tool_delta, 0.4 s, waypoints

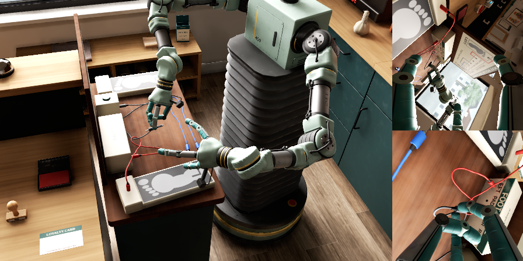R -127 1058 1149, -23 84 -49, -89 -38 -24, 18, tips 0 28 100, 12 3 143, -10 1 142. L -24 891 879, -81 28 52, -59 -42 -69, 142, tips 0 82 147, 71 -41 147, -71 -41 147. Base. Camera 1122, 2 68 73, 100 -3 0

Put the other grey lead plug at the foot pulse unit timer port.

R485545536493495517486t500500500i485498492m515499492 L500500500 B500500500
